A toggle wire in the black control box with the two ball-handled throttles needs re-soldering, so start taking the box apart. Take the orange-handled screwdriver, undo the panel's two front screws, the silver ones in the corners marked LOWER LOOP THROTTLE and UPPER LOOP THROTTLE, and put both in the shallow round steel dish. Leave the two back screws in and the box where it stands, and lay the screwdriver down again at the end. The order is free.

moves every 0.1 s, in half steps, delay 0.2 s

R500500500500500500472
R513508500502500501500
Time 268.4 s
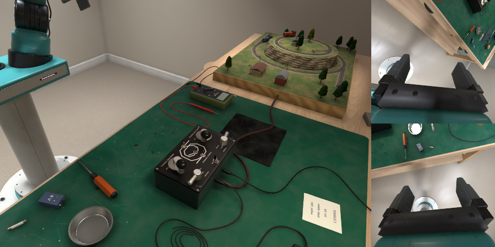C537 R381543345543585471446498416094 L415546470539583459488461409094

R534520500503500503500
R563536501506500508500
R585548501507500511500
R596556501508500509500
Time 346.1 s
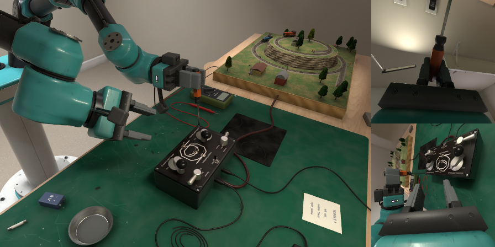C537 R487578354581550531488566426045 L517567386595496470530508595017

L502506507492458506500
L501500504494472505500
L499490502
L501486498501508498500
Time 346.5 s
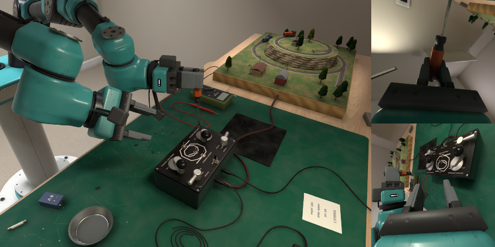C537 R487578354581550531488566426045 L517567388600500495505513599017

L499490496504524495500
L500496494506540494500
L499498491508550494500
L497500491510554495500
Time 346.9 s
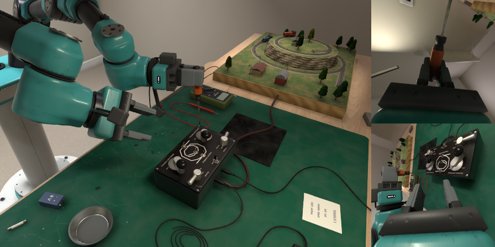C537 R487578354581550531488566426045 L517565387597497478522510597017

L495500490509552492500
L494500492508546494500
L494500492508542494500
L495498494506540494500
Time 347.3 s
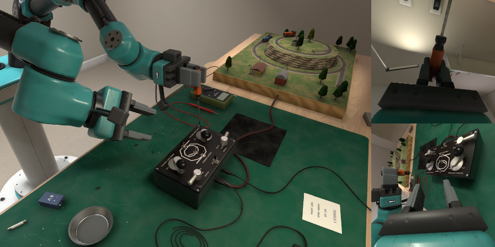C537 R487578354581550531488566426045 L516565385582495443557502582017

L495500494506540494500
L494498494506540494500
L495500496504540493500
L493498496504540493500
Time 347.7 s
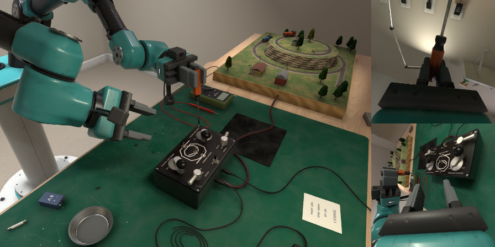C537 R487578354581550531488566426045 L515565384561496421579496561017

L493500496504540493500
L493500496506540494500
L492502498506540494500
L492500500504540493500
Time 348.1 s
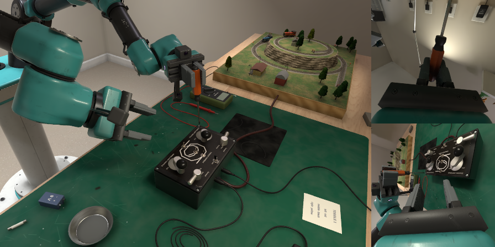C537 R487578354581550531488566426045 L513565382532499405594489532017

L492502500504540495500
L494502500504538495500
L496502501504528495500
L495502503501518496500
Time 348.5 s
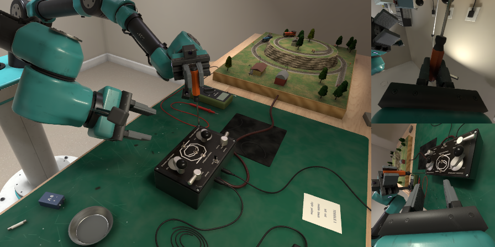C537 R487578354581550531488566426045 L512565382507502400599486507017

L497498501499510497500
L500502500
L498500499
hold
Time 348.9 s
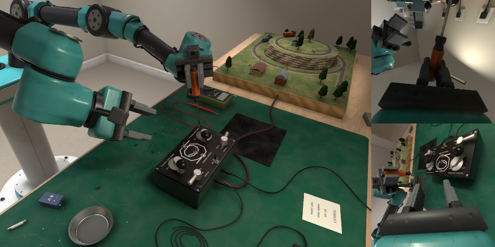C537 R487578354581550531488566426045 L511566382498503400599484498017

hold
L500506500
L500514500
hold
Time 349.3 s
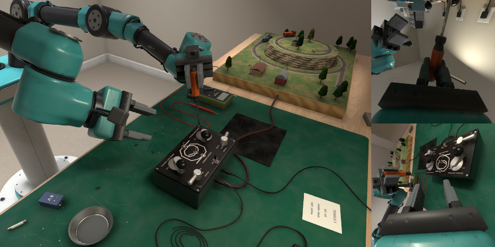C537 R487578354581550531488566426045 L511566382498502400599484498017

hold
L501500498
L501494498
L500494500
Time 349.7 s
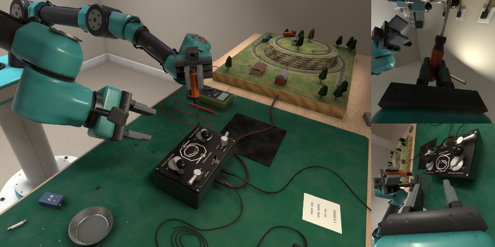C537 R487578354581550531488566426045 L511566382498502400599484498017

L501498503
L501506503
L500512500
hold
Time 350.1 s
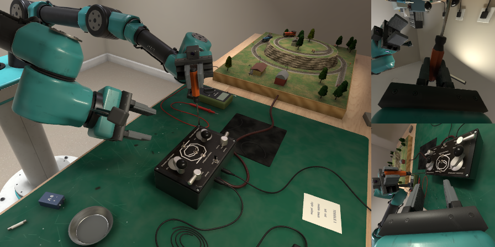C537 R487578354581550531488566426045 L511567382498502400599484498017

hold
L503504499500494500500
L504504499499486502500
L506504500497476503500
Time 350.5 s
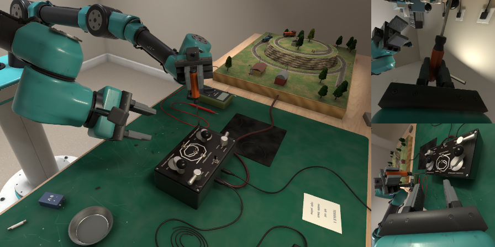C537 R487578354581550531488566426045 L511567382500502400599484500017

L508504500494468505500
L508504500494462505500
L508502500494460506500
L508502500494458506500
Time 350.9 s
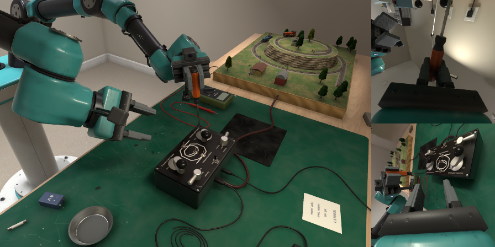C537 R487578354581550531488566426045 L513567383522499402597487522017

L508504502494458506500
L508504502494460506500
L508504502494460506500
L508504502496460507500
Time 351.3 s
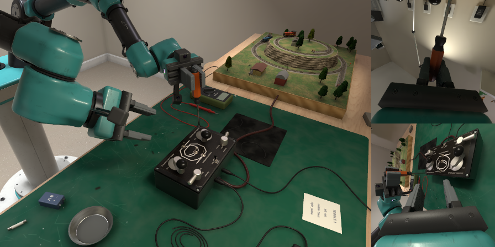C537 R487578354581550531488566426045 L514567383550495414586493550017

L507504504493458508500
L506504506493458508500
L507504504494458506500
L506504506493458508500
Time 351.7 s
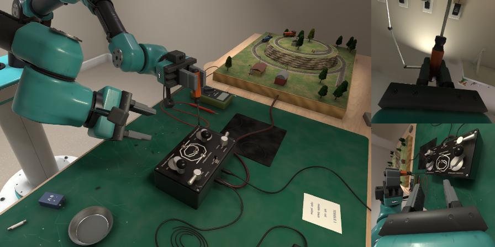C537 R487578354581550531488566426045 L516567385576495436565500576017

L506504506491454508500
L506504508491448508500
L505504510491446508500
L503506509491448508500
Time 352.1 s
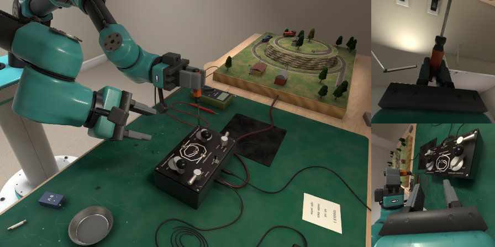C537 R487578354581550531488566426045 L517567386594496467534507594017

L501506509491454508500
L500502506494466505500
L501492504497484503500
L502488501500502500500
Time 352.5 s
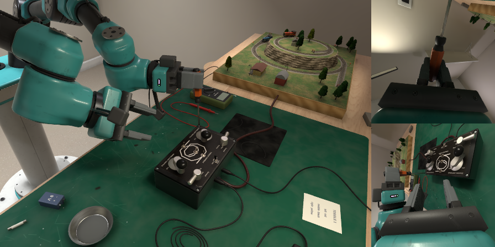C537 R487578354581550531488566426045 L517567388600499493507512599017

L501488496503520497500
L500496492506534495500
L499496491506546494500
L497498491509554492500
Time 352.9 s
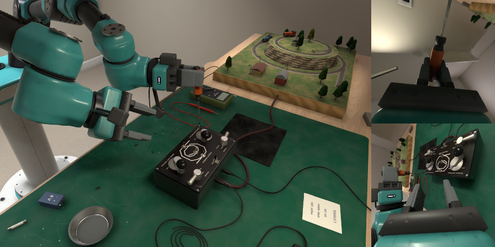C537 R487578354581550531488566426045 L517565387598498481519510598017

L496498492509554492500
L496500492508548494500
L494500492506542494500
L494500494506540494500
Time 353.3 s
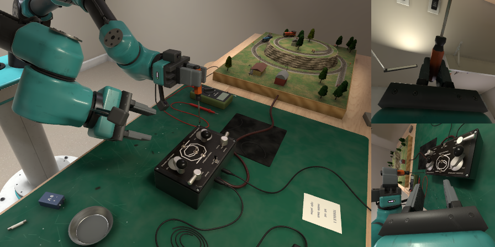C537 R487578354581550531488566426045 L516565385583496445555503583017

L495500494506540494500
L495498494506540494500
L495500494506540494500
L493500496506540494500
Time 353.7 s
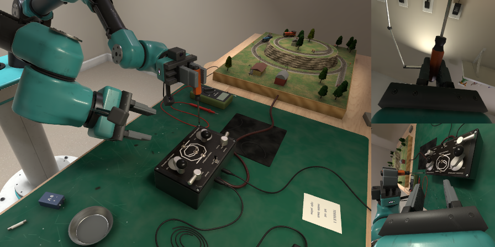C537 R487578354581550531488566426045 L515565384563496422577496563017

L493500496504540493500
L493500496504540493500
L490502497504540493500
L492500500504540493500
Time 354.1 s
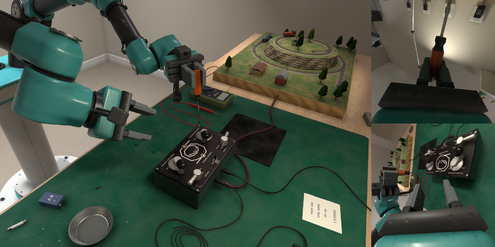C537 R487578354581550531488566426045 L513565382534499406594490534017

L494502498506540494500
L494502500506538494500
L494502500502532494500
L496500501501522496500
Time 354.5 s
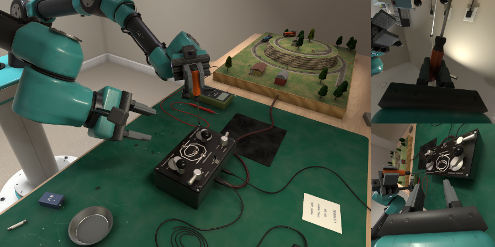C537 R487578354581550531488566426045 L512565382506503400599485506017

L497506501501512498500
L499510502
L500512500
hold
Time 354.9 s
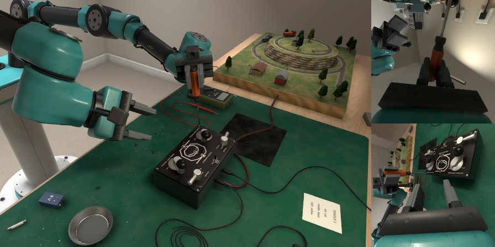C537 R487578354581550531488566426045 L511567382499503400599484498017

hold
hold
L503504499497494501500
L504504499497486501500
L505502497497476501500
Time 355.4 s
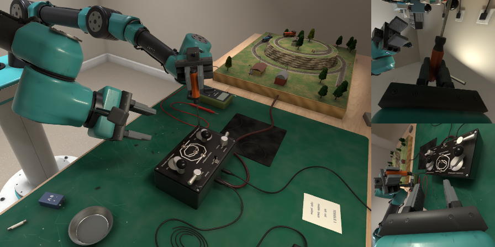C537 R487578354581550531488566426045 L512567382500502400599485500017

L506502500494468505500
L508502500494464505500
L508502500494462505500
L508502500494460506500
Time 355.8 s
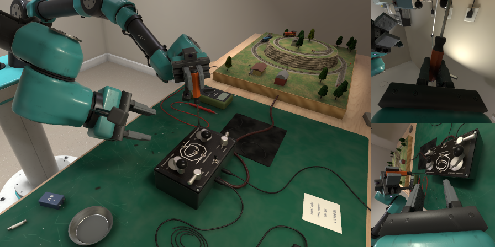C537 R487578354581550531488566426045 L513567382521499402597487521017

L510502503494458506500
L508502502494458506500
L508502502494460506500
L507502504494460506500
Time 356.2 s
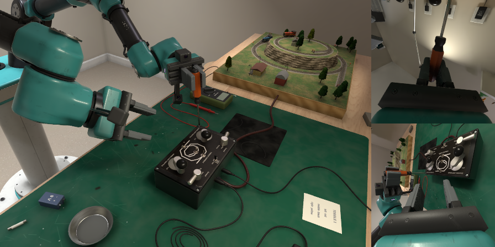C537 R487578354581550531488566426045 L514567383549496413587493549017

L507504504494458506500
L507504504494458506500
L507504504494458506500
L506504506494458506500
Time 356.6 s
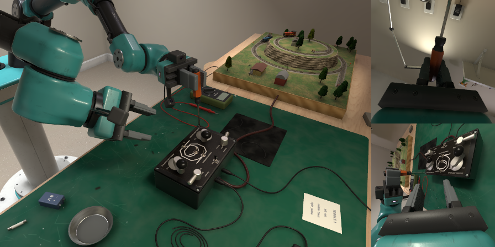C537 R487578354581550531488566426045 L516567384573495431569499573017

L505504506492454506500
L506504508491448508500
L505504510491446510500
L503504509491446508500
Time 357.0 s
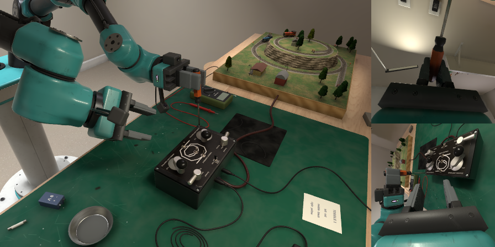C537 R487578354581550531488566426045 L517567386592496460540506591017

L501504509492452506500
L502502507494464505500
L501494504497482503500
L499488502498498499500
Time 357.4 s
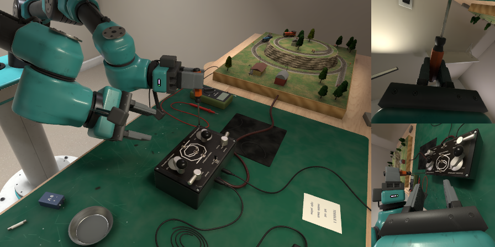C537 R487578354581550531488566426045 L517567388600500493507512599017

L499488497501516496500
L500494492506532495500
L500496492508546494500
L497498491509552492500
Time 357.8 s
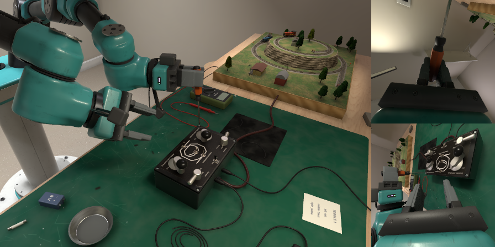C537 R487578354581550531488566426045 L517565387598498483517511598017

L495498490509554492500
L495500490508550494500
L496500492508544494500
L495500494506540494500
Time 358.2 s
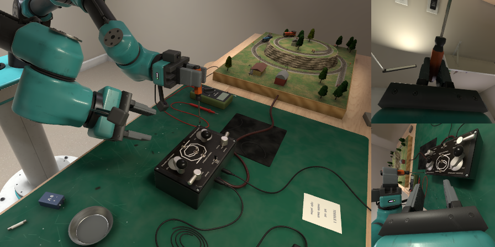C537 R487578354581550531488566426045 L516565385584496446554503584017

L495500494506538494500
L494498494506540494500
L495498496506540494500
L493500496506540494500
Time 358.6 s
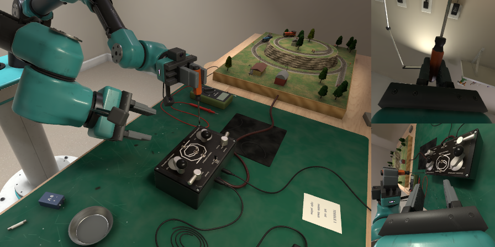C537 R487578354581550531488566426045 L515565384564496423576496564017

L493500496504540493500
L493502496504540493500
L493502496506540494500
L492500498506540494500
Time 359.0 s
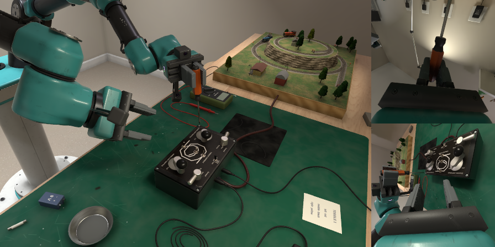C537 R487578354581550531488566426045 L514565383539498408592490539017

L494500500504538495500
L494502500504538495500
L494502500504534495500
L496502501501524496500
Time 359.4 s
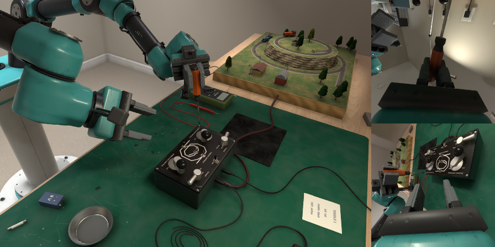C537 R487578354581550531488566426045 L512565382511502401598486510017

L496504501501516496500
L499512502
L499512502
L500504500
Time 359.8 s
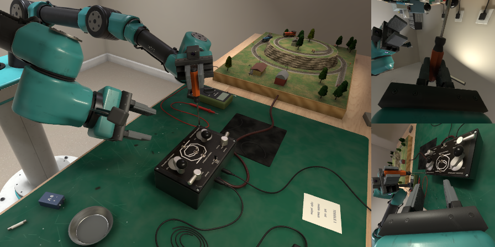C537 R487578354581550531488566426045 L512567382498504400599484498017

hold
hold
hold
L503502497497494501500
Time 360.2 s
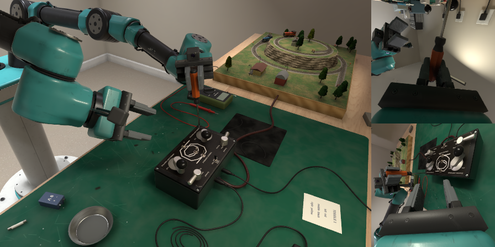C537 R487578354581550531488566426045 L512567382498504400599484498017

L505502497497486501500
L505502497497476501500
L506502500495468503500
L508502500494466505500
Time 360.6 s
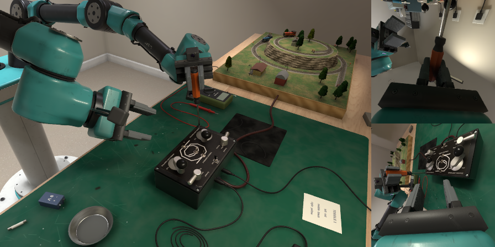C537 R487578354581550531488566426045 L512567382508502400599485508017

L508502500494462506500
L508502500494460506500
L508502500494460506500
L510502503494460506500
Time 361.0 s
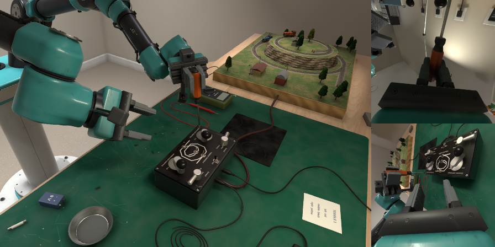C537 R487578354581550531488566426045 L514567383538498407592490538017

L508502502494458506500
L507502504494458506500
L507502504494458506500
L507502504494460506500
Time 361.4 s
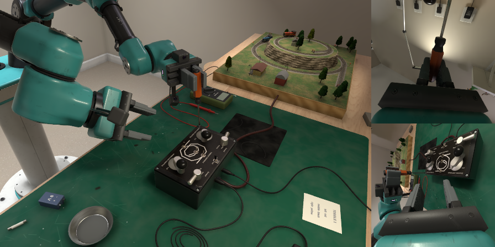C537 R487578354581550531488566426045 L516567384564496423577496564017

L507504504494458506500
L506504506492456506500
L505504506492454506500
L506504508491450508500
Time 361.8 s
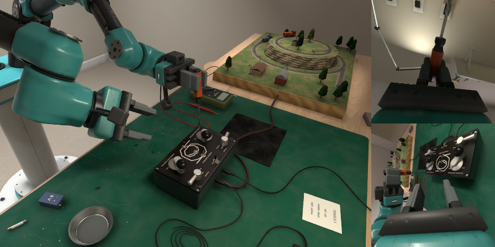C537 R487578354581550531488566426045 L517567385584496447553503584017

L506504508489446507500
L504504508489446507500
L502504507492452506500
L502504507492464504500
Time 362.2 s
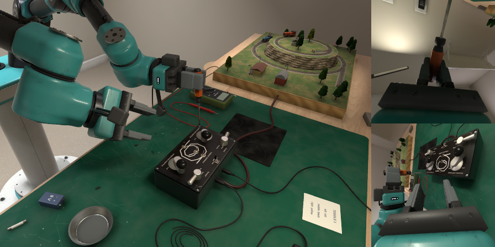C537 R487578354581550531488566426045 L517567387599500483517510598017

L501504504495480503500
hold
hold
L500496500500498500500
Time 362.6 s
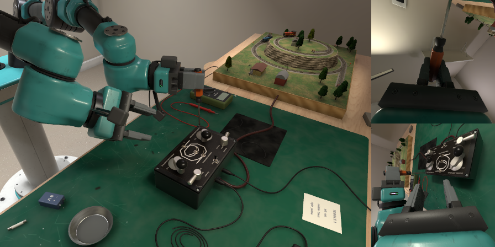C537 R487578354581550531488566426045 L518567388600501495505513599017

L500488500500500500500
L501488496503514497500
L500492494506530495500
L499498491506544494500
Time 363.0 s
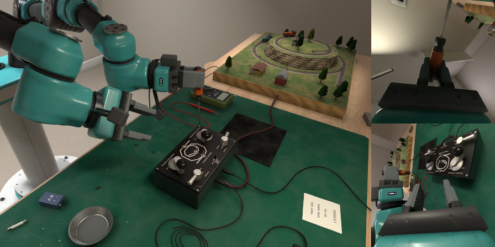C537 R487578354581550531488566426045 L518566387600500491509512599017

L497498491506552494500
L497500491509554492500
L494498492509548492500
L494500492508542494500
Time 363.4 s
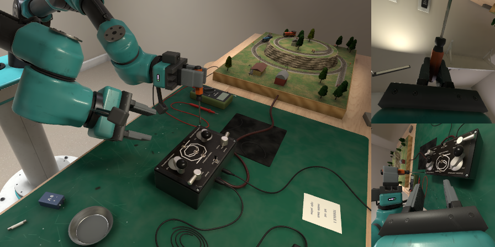C537 R487578354581550531488566426045 L517565386589496455545505589017

L495498494508540494500
L495500494506540494500
L494500494506538495500
L494498494506538495500
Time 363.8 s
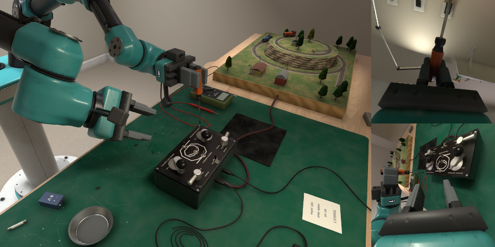C537 R487578354581550531488566426045 L516565384571496430570498571017

L495498496504538493500
L493500496504538493500
L493500496506540494500
L492500498506540494500
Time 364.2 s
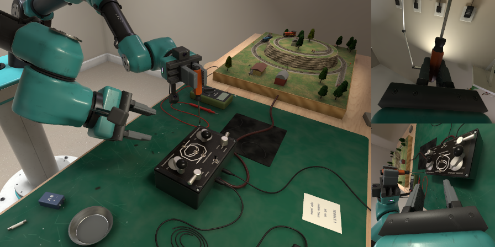C537 R487578354581550531488566426045 L515565383549498413587493549017

L492502498504540493500
L492500498504538493500
L494502500504538495500
L494500500504536495500
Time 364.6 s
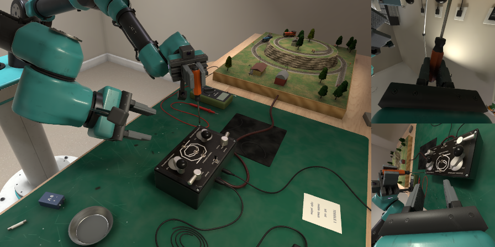C537 R487578354581550531488566426045 L513565382522501402597487521017

L496502501502530494500
L496500501501520496500
L497508503501510498500
L497512501
